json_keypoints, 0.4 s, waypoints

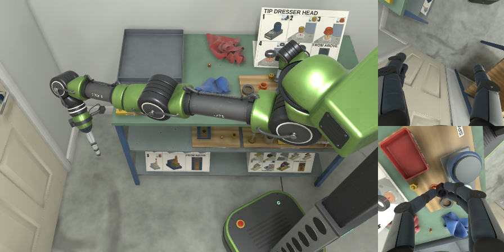R 519 -198 142, -3 3 -100, -71 70 4, 15, tips 0 -16 143, 12 14 145, -12 19 146. L 530 683 288, 0 0 -100, -100 0 0, 126, tips 0 75 145, 12 -74 147, -12 -74 147. Base. Camera -182 657 1369, 46 -25 -85, -47 -88 0
{"right": {"points": [522.1, -201.5, 261.6, 531.3, -209.8, 141.0, 506.5, -185.3, 142.5], "thumb": [0.0, -15.8, 143.3], "index": [11.5, 13.7, 145.3], "middle": [-11.5, 18.7, 145.9]}, "left": {"points": [530.3, 683.0, 408.0, 456.9, 682.6, 288.2, 603.0, 682.7, 287.8], "thumb": [0.0, 75.2, 145.4], "index": [11.5, -74.1, 146.5], "middle": [-11.5, -74.1, 146.5]}, "base": [0.0, 0.0, 0.000]}

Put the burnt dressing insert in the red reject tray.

{"right": {"points": [540.3, -301.6, 205.7, 542.7, -306.9, 85.5, 534.1, -288.9, 86.2], "thumb": [0.0, -1.3, 137.8], "index": [11.5, 2.4, 141.1], "middle": [-11.5, 3.4, 140.6]}, "left": {"points": [530.2, 683.2, 407.9, 456.8, 682.7, 288.1, 602.9, 682.8, 287.7]}, "base": [0.2, 0.0, 0.000]}
